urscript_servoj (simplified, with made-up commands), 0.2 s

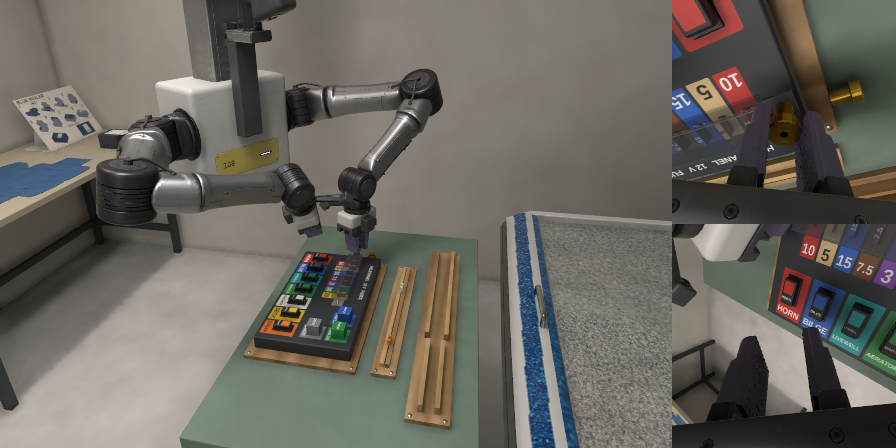R joints 95 38 -104 121 -66 50 18, 378 -39 176, -27 53 -81, 72 -45 -53, 30. L joints 103 26 -126 122 -95 58 -88, 395 100 72, -1 0 -100, 2 100 0, 23. Torso joints 362. Base. Camera 1184 -758 705, -64 63 -44, 71 70 -2
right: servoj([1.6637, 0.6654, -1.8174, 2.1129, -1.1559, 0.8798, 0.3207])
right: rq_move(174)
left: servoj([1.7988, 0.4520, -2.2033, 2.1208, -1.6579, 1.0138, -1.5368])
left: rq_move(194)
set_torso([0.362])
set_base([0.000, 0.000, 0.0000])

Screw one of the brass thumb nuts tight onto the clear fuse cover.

left: servoj([1.7988, 0.4444, -2.2098, 2.1185, -1.6628, 1.0124, -2.0009])
left: rq_move(208)
